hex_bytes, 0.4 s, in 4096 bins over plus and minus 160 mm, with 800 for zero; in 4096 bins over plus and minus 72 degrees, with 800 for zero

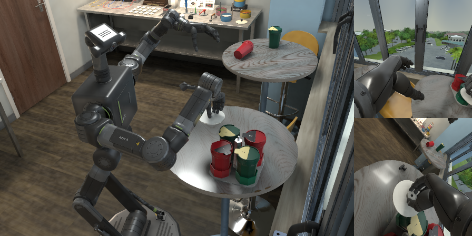R 91 786 1114, 1 100 -1, 22 1 97, 21, tips 16 29 124, 22 65 125, 3 65 126, -13 60 122, -27 61 109. L 101 623 1436, 36 68 -63, -92 36 -13, 92, tips 15 7 124, 21 -101 125, 4 -100 125, -13 -101 122, -28 -100 105. Base. Camera 2014, -3 59 81, 100 6 0

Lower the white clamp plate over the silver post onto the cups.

4574EE6ED7FD809821EF08008008008008008008008008008008008008008008008017FD8038008008000A4800800800800800800800800800800800800800800800800800800
